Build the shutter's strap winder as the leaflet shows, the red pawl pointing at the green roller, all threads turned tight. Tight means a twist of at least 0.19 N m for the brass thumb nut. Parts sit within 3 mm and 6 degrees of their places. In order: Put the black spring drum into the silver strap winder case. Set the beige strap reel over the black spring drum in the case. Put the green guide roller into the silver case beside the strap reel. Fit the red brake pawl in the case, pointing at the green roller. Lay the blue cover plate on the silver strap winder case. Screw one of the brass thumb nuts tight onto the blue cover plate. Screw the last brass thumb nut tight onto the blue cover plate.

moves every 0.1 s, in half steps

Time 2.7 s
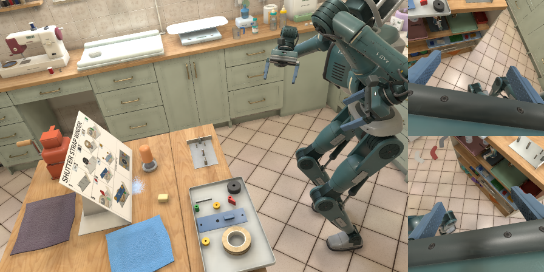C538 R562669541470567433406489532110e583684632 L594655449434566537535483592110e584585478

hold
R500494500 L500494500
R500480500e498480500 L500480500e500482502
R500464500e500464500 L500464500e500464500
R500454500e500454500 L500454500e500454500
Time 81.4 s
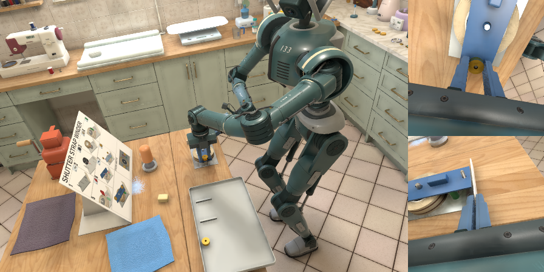C538 R479721522413545482481502598003e520692607 L475718482501600501600499509023e523643428

L500500496500618500500
L498500496498618500500
L498500496498620500500
L498500498500622502500
L498500498500620502500e498488500
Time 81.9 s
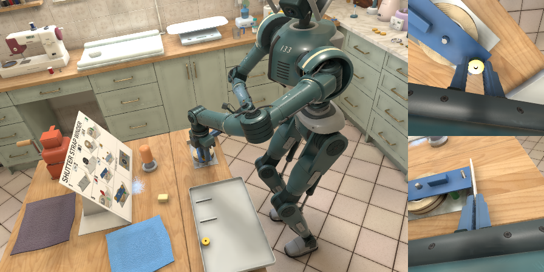C538 R479721522413545482481502598003e520692607 L476718482501600500553500415023e523642428

L498500498500622500500
L498500498500622500500
L498500498500620502500
L498500498500612502500
L498500500500570502500
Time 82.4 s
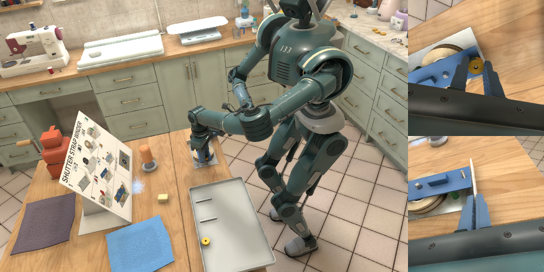C538 R479721522413545482481502598003e520692607 L476718481501600501448501415023e523640428

L498500500500526500500
hold
hold
L498500500500500500510
L498500500500500500507
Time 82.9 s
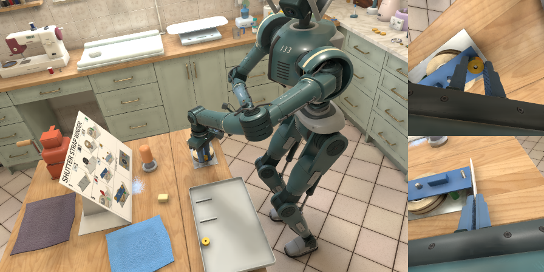C538 R479721522413545482481502598003e520692607 L475718481501600500438501421030e523640428

L500500500
hold
L502500500500492500500
L500500500500450500500
L500500500500406500500
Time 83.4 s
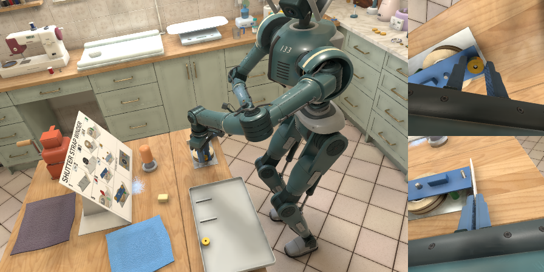C538 R479721522413545482481502598003e520692607 L475718481501600501459501409030e523640428

L500500500500386500500
L500500500500382500500e500500500
L500500500500382500500
L500500500500380500500
L500500500500380500500
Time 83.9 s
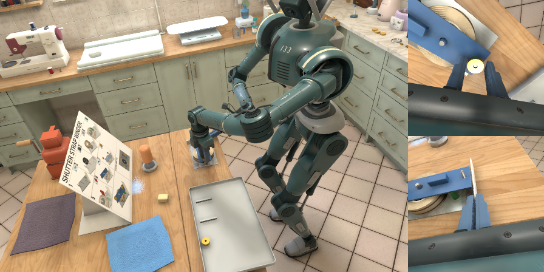C538 R479721522413545482481502598003e520692607 L475718481500600500563500422030e523641428

L500500500500380500500
L500500500500382500500
L500500500500382500500e500500500
L500500502500382500500
L500500502500380500500
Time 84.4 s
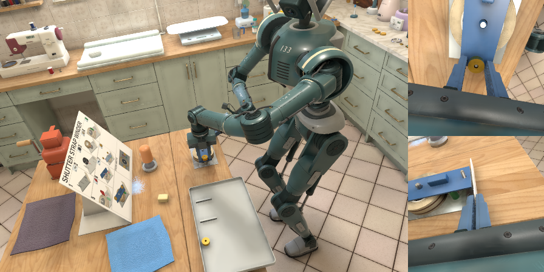C538 R479721522413545482481502598003e520692607 L475718481501600500598499521030e523642428

L500500500500380500500
L500500500500380500500
L500500500500380500500
L500500500500380500500
L500500500500380500500e502502498
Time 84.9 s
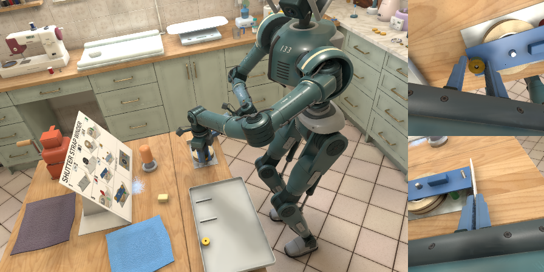C538 R479721522413545482481502598003e520692607 L475718481501600500524499597030e524645428

L500500500500382500500
L500500500500382500500
L500500500500382500500
L502500502500380500500
L502500502500380500500
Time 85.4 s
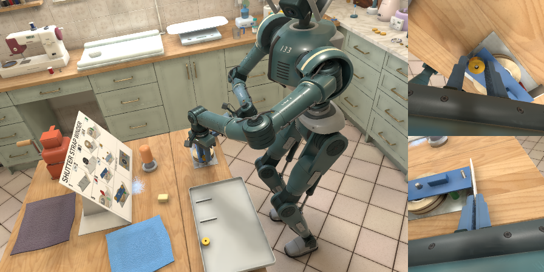C538 R479721522413545482481502598003e520692607 L475718481500600501425500566030e524647427

L500500500500382500500
L500500500500380500500e500506502
L500500500500380500500
L500500500500390500484
L500500500500430498500
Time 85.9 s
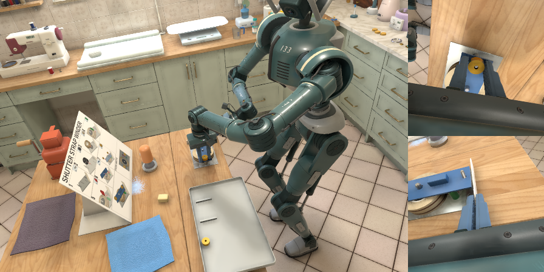C538 R479721522413545482481502598003e520692607 L475718481500600500405500468024e525649427

hold
L500500500500496500500
L500500500500508500500
L500500500500550500500
L500500500500596500500
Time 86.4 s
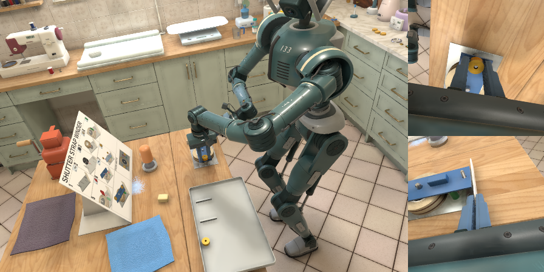C538 R479721522413545482481502598003e520692607 L475718481501600500401501487023e525649427

L500500500500618500500e496486500
L500500500500622500500
L500500500500620500500
L500500500500620500500
L500500500500620500500
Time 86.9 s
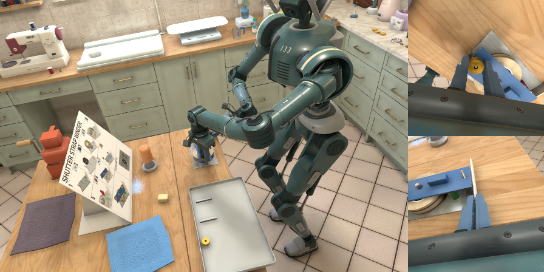C538 R479721522413545482481502598003e520692607 L475718481501600500445500583023e524647428

L500500500500620500500
L502500500500620500500
L502500500500622500500e496484500
L502500500500622500500
L500500500500622500500
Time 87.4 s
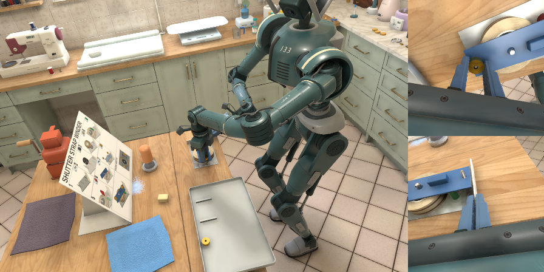C538 R479721522413545482481502598003e520693607 L475718482501600500551500586023e523644428

L500500498500620500500
L500500498500622500500
L500500498500620500500
L500500498500620500500
L500500498500622500500
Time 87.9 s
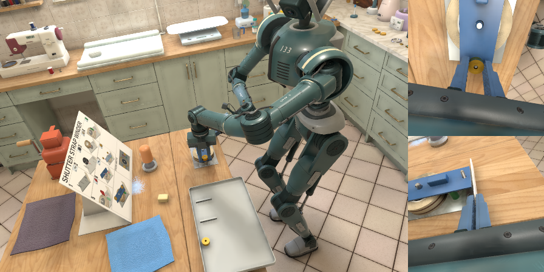C538 R479721522413545482481502598003e520693607 L475718482501600500600499503023e523643428

L500500498500614500500
L500500498500572500500
L498500498500526500500
hold
hold
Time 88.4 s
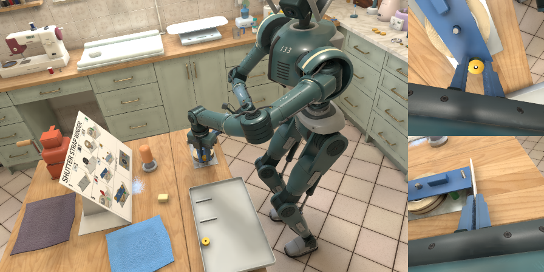C538 R479721522413545482481502598003e520693607 L475718482501600500587500450023e523642428

L498500498500534500500
L498500498500568500500e500492500
L498500498500578500500
L498500498500572500500
L500500498500566500500
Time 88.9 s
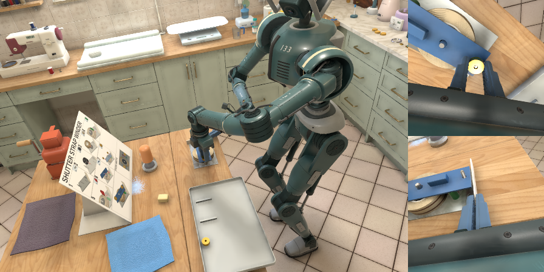C538 R479721522413545482481502598003e520692607 L475718482501600501551500414023e523641428

L500500498500558502500
L500500498500548502500
L500500498500540500500
L500500500498526500500
hold
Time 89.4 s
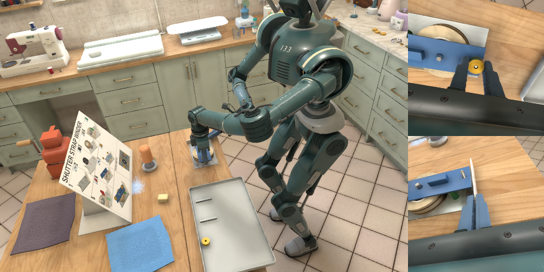C538 R479721522413545482481502598003e520692607 L475718482500600500513500401023e523641428

L500500500
hold
L500500500500504500500
L500500500500516500500
L500500500500528500500
L500500500500522500500
